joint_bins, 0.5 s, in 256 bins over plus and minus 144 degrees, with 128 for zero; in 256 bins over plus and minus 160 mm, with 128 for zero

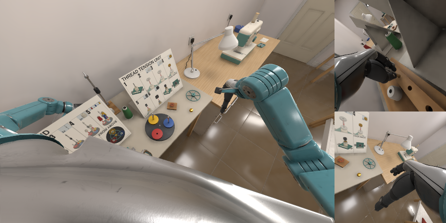R joints 43 24 -44 120 21 -105 51, 456 -123 1143, 0 0 -100, 100 0 0, 96, tips 15 -12 123, 21 106 124, 4 106 125. L joints -8 66 -16 54 138 -55 -106, 298 566 915, 9 -8 -99, -75 65 -12, 1, tips 15 -39 124, 24 -55 125, 6 -54 125. Torso joints 488. Base. Head 17 58. Camera 89 21 1531, 51 16 -84, 30 -95 0

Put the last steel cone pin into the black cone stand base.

128 128 128 128 128 128 128 255 128 128 128 128 128 128 128 128 128 118 134 135 137 131 131 132 0 128 128 128 128 128 128 128 128 128 129 128 128 128 128 128
